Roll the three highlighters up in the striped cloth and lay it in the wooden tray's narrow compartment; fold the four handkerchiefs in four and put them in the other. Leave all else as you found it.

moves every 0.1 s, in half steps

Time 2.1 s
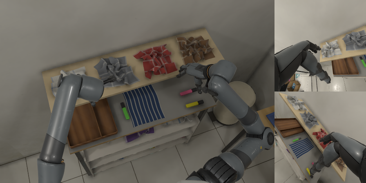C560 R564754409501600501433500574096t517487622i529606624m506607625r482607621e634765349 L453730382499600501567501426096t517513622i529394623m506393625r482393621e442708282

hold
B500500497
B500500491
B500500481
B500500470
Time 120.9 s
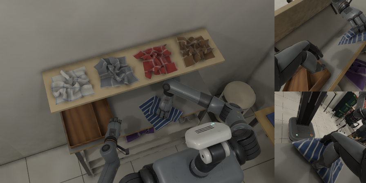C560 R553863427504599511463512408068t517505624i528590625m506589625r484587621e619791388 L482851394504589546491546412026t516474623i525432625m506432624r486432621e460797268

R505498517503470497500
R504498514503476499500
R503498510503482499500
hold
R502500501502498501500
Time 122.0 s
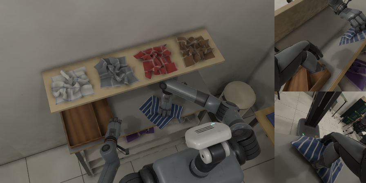C560 R554863430503599514480514403068t517505624i528590625m506589625r484587621e614790390 L482851394504589546491546412026t516474623i525432625m506432624r486432621e460797268

Re476540466
Re470538464
Re466534465
Re463530466
Re471522473
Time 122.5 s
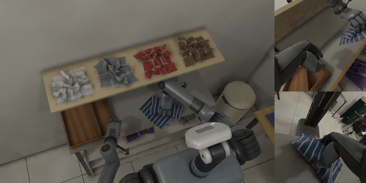C560 R554863430503599514479514403068t517505624i528590625m506589625r484587621e606800380 L482851394504589546491546412026t516474623i525432625m506432624r486432621e460797268

hold
hold
hold
R500498500500498500500
R499498504500492500500
R498500506500486500500
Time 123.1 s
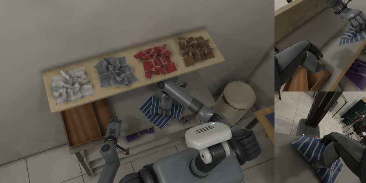C560 R554863430502599514482514403068t517505624i528590625m506589625r484587621e604801379 L482851394504589546491546412026t516474623i525432625m506432624r486432621e460797268

R499500508500484500500
R500500511500482500500
R500500513502480501500
R500500511502480501500
R500498511500480500500
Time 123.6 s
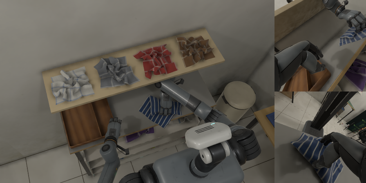C560 R553863433500599515499515401068t517505624i528590625m506589625r484587621e602798383 L482851394504589546491546412026t516474623i525432625m506432624r486432621e460797268

R499498510500480500500
R499500510502480501500
R500500511502482501500
R500498513501482498500
R499498510501480498500
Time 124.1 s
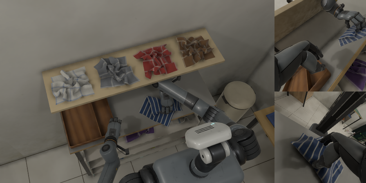C560 R553863436497599515518515403068t517505624i528590625m506589625r484587621e599794386 L482851394504589546491546412026t516474623i525432625m506432624r486432621e460797268

R499500510500480500500
R501500509500482500500
R499498508502486501500
R501498504502492501500
hold
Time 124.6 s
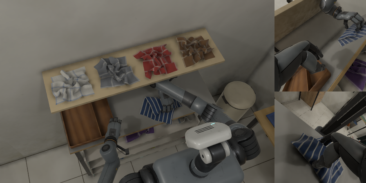C560 R553863439495599515532516406068t517505624i528590625m506589625r484587621e597792388 L482851394504589546491546412026t516474623i525432625m506432624r486432621e460797268

hold
hold
R496500499
R492500499
R490500499
R488500498
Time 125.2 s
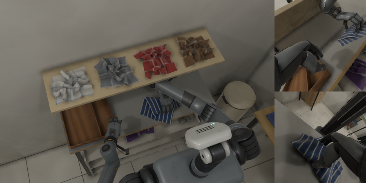C560 R552863438495599515532516406068t517505624i528590625m506589625r484587621e596792388 L482851394504589546491546412026t516474623i525432625m506432624r486432621e460797268

R487498500
R487498500502502501500
R490498499
R490500499
R488500498
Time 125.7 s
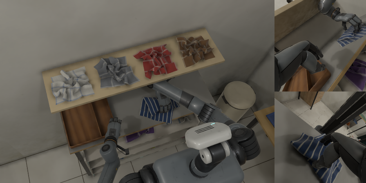C560 R549863438495599516531517406068t517505624i528590625m506589625r484587621e594792388 L482851394504589546491546412026t516474623i525432625m506432624r486432621e460797268

R488500498
R490498499
R490498499
R488498498502500501500
R488498498
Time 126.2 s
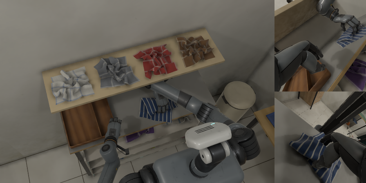C560 R545863438495599516531517406068t517505624i528590625m506589625r484587621e591791388 L482851394504589546491546412026t516474623i525432625m506432624r486432621e460797268

R488500498
R489500500
R490498499e498494506
R490498499502502501500e500494506
R490500499e497494503
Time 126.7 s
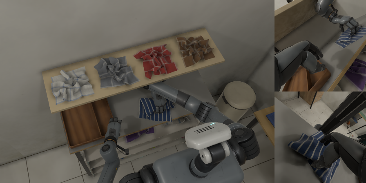C560 R542863438495598517530518406068t517505624i528590625m506589625r484587621e590790388 L482851394504589546491546412026t516474623i525432625m506432624r486432621e460797268

R490500499e492494504
R488500498
R488498498i500496501
R490498499
R490498499
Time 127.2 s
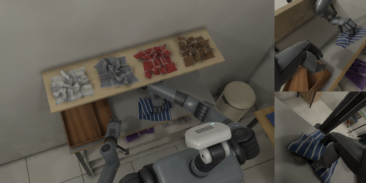C560 R539863437495598517530518406069t517505624i528591625m506589625r484586621e587788389 L482851394504589546491546412026t516474623i525432625m506432624r486432621e460797268

R488500498e496492505
R487500500502502501500e497490508
hold
R498500499
hold
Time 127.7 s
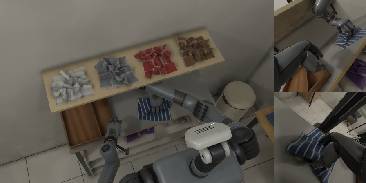C560 R537862437495598518529519406068t517506624i527590625m506590625r484585621e586787390 L482851394504589546491546412026t516474623i525432625m506432624r486432621e460797268

R500500500
hold
R496500499
R492500497
R491500497498502499500e492490506
R489502496e489486507
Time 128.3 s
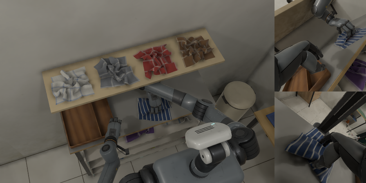C560 R535863436495598517528518406068t517506624i527590625m506590625r484585621e585786390 L482851394504589546491546412026t516474623i525432625m506432624r486432621e460797268

R488502498498504499500
R488500498
R491502497498502499500
R491502497498502499500
R488502498498502499500
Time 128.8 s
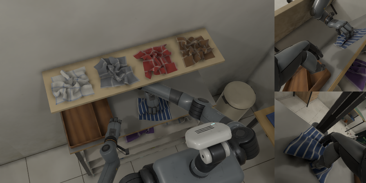C560 R532863436496599515526516405068t517506624i527590625m506590625r484585621e580783390 L482851394504589546491546412026t516474623i525432625m506432624r486432621e460797268

R487510489494500500500e469482498
R486516480492498499500e456472499
R491510490494500498500i500497500e448462497
R495498509498504499500e450460493
R500494513502504501500e469480498
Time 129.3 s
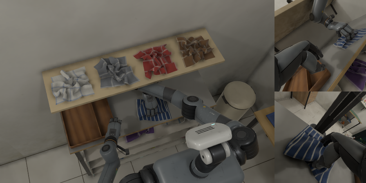C560 R530865432497600509526510404068t517504624i527589625m506589625r484586621e569776389 L482851393504589546491546412026t516474623i525432625m506432624r486432621e460797268

R499500502500500500500t500508500i500498500m500499500r500498500
hold
hold
hold
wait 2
Rr500497500e516506510
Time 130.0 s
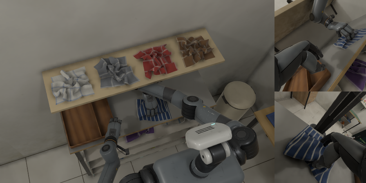C560 R530865432497600509525510404068t517505624i527589625m506589625r484586621e569776389 L482851393504589546491546412026t516474623i525432625m506432624r486432621e460797268

Re536516519 Le491504501
R501500503e545524522 Le483506500
Re543528522 L500498500e478508501
Re541532521 Le474510501
Re536532519 Le471512503
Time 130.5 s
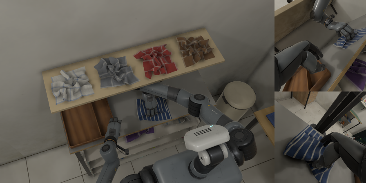C560 R530865433497599510526510404068t517505624i527589625m506589625r484586621e579782394 L482851394504589546491546412026t516474623i525432625m506432624r486432621e456799268

Re531530515 Le473512503
Re523528512 Le478510503
Re518524509 L500500500e482510504
R500502500e513518507 Le486508504
Re507512505 L500502500
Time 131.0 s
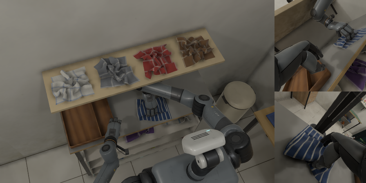C560 R530865433497600509525510404068t517505624i527589625m506589625r484586621e585789398 L482851394504589546491546412026t516474623i525432625m506432624r486432621e450801268

Rt500508500
hold
L500500500
Rm500498500
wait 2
Re499514491
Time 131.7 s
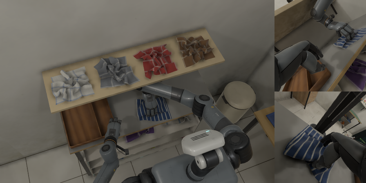C560 R530865433497600509526510404068t517505624i527589625m506589625r484586621e586790398 L482851394504589546491546412026t516474623i525432625m506432624r486432621e450802268

Re495526483
R498502499e492528480
Re490528480
Re491524482
hold
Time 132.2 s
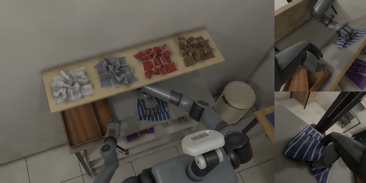C560 R530865433497600509526510404068t517505624i527589625m506589625r484586621e584796393 L482851394504589546491546412026t516474623i525432625m506432624r486432621e449802268

hold
hold
L511502504t500501500i500499500m500499500r500499500
L523506508497498501500t500503500i500497500m500497500r500498500
L536510513496498501500t500504500i500497500m500497500r500497500
